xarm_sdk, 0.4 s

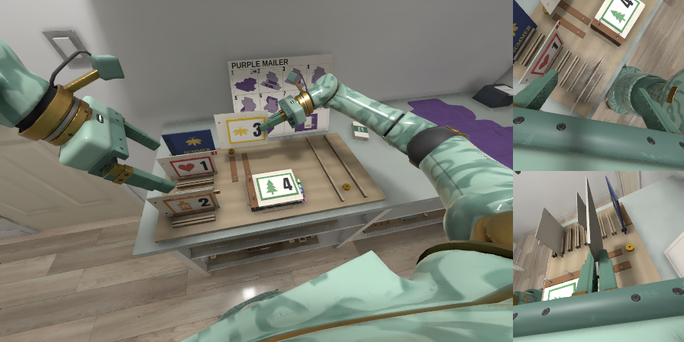R 566 -209 172, 12 90 -43, 96 -21 -16, 4. L 416 68 266, 8 -46 -88, -99 -17 0, 110. Base. Head -21 51. Camera 154 -27 505, 58 -22 -78, -36 -93 0
right.set_servo_cartesian([566.3, -209.1, 171.7, -159.2, -62.9, 59.0])
right.set_gripper_position(34)
left.set_servo_cartesian([415.8, 67.9, 266.5, -179.9, -27.9, -80.2])
left.set_gripper_position(850)
base.move(0.0, 0.0, 0.0)
head.move(-21.0, 51.2)

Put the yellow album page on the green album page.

right.set_servo_cartesian([502.9, -227.3, 154.0, -118.0, -39.0, 24.1])
right.set_gripper_position(0)
left.set_servo_cartesian([415.8, 68.0, 266.4, -179.9, -27.8, -80.2])
base.move(0.1, 0.0, 0.0)
